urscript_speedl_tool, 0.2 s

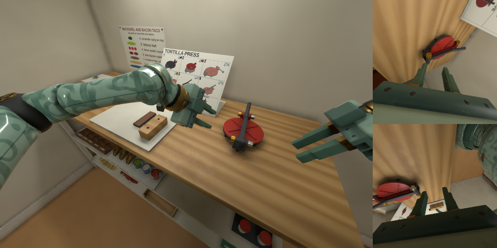R 265 234 189, -50 86 14, -43 -11 -90, 38. L 73 248 327, 73 64 24, 34 -64 69, 38. Base. Head 11 40. Camera 404, 0 64 77, 100 0 0

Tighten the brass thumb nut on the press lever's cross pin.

halt
